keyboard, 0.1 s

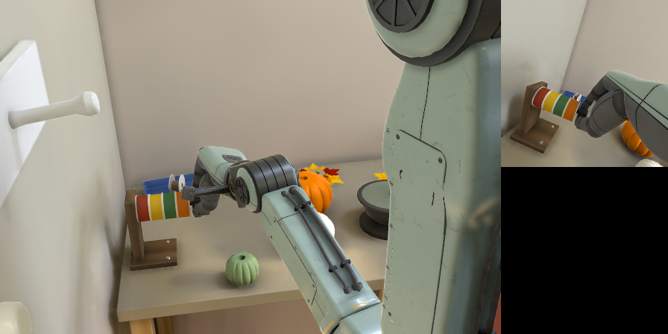R -118 503 901, -40 83 39, -11 -46 88, 7, tips 20 37 148, 21 75 149, 8 52 83, -13 48 74. Camera 613, -2 44 90, 100 5 0

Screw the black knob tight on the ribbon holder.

> a1 w1 k1 x7 middle 0 0 -1
